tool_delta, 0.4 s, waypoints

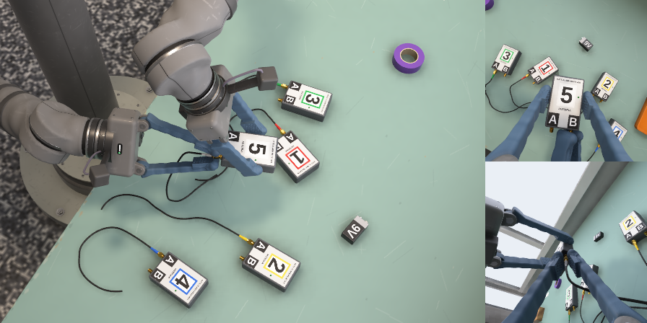R -44 914 453, 99 9 -11, -14 78 -61, 7. L 19 907 462, 42 91 -5, -12 0 -99, 53. Camera 1081, 0 90 44, 100 -1 0

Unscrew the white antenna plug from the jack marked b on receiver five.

R500500499500500383493 L500500500500500500490
